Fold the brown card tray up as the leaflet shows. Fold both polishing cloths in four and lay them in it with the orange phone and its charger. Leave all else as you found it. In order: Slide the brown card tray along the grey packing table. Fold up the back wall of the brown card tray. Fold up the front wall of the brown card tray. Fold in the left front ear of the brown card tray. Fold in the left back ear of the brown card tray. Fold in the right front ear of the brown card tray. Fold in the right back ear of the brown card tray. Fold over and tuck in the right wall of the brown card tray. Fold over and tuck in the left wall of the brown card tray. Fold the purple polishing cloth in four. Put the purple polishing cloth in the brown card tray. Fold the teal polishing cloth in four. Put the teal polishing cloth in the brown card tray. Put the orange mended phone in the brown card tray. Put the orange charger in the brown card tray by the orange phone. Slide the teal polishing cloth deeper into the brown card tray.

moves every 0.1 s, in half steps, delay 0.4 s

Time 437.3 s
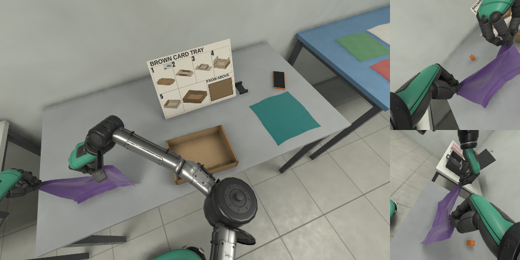C559 R415637303492600498402492482000t513538624i521545624m503548626r487547622l473549609e514604272 L371636293499599515506515401000t515454624i522449626m504452625r487453621l472451609e337629193

R494522521 L494522521
R494522521 L496524522498500499500
R494522521 L496524522
R495524519 L494522521498500499500
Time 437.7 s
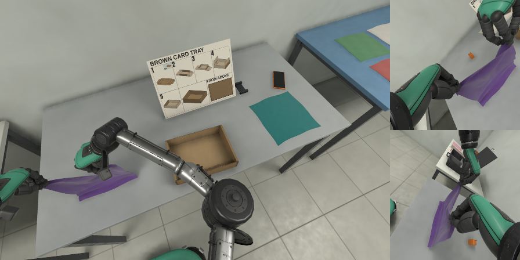C559 R414642306492600498402492482000t513538624i521545624m503548626r487547622l473549609e512606272 L370641295499599513506513401000t515454624i522449626m504452625r487453621l472451609e339630194

R496522522 L494522521498500499500
R494522521 L494522521497500501500
R496522522 L494522521497500501500
R495524519 L495522524
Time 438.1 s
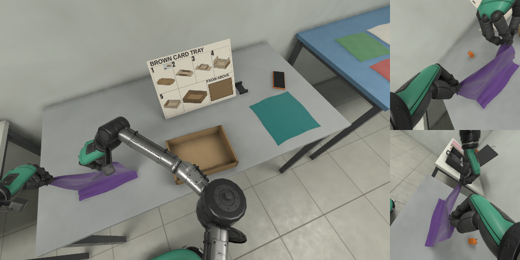C559 R413647310492600498402492482000t513538624i521545624m503548626r487547622l473549609e509608272 L369646300500599511506511401000t515454624i522449626m504452625r487453621l472451609e341631196

R497524520 L494524521498500499500
R494522521 L494524521
R494522521 L494522521498500499500
R494522521 L494522521
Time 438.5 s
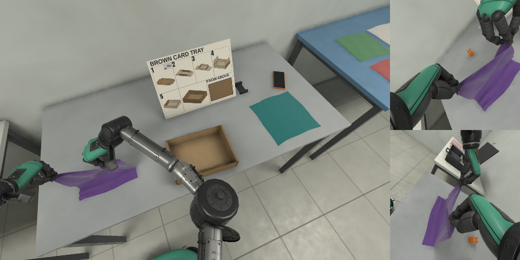C559 R412652315492600498402492482000t513538624i521545624m503548626r487547622l473549609e505610272 L368651305500600509505509401000t515454624i522449626m504452625r487453621l472451609e343631199

R496524522 L496522522497500501500
R494522521 L496524522
R495522519 L494524521
R495522519 L494524521498500499500
